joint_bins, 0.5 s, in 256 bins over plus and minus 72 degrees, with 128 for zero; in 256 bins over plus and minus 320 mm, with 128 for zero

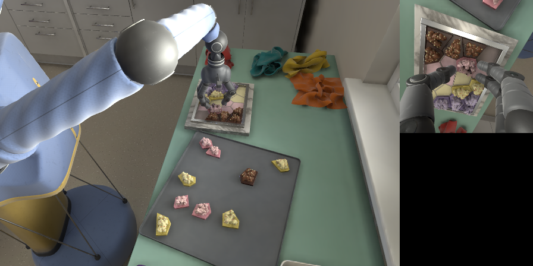R joints 121 7 -114 94 -68 29 -1, 748 115 80, 0 0 -100, -100 4 0, 45, tips 0 -35 177, 15 33 178, -15 33 178. Torso joints 465. Base. Camera 634 -766 835, 3 69 -73, 100 -8 -3

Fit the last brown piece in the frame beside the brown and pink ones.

134 140 116 134 134 130 83 99 128 126 128 128 130 128 128 130 128 128 128 128 128
